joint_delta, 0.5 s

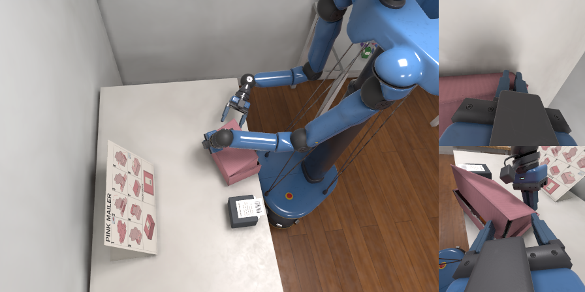R joints 2 -11 101 65 -61 -99, 474 -51 903, 50 78 -37, 86 -39 34, 80. L joints -13 21 73 21 -74 26, 607 17 851, 25 -42 -87, 21 -86 47, 15. Torso joints 724. Base. Camera 761 772 2180, -14 -48 -87, -98 19 5

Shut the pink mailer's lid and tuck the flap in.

R497497492504510484499 L499499500500500502499 B500500500
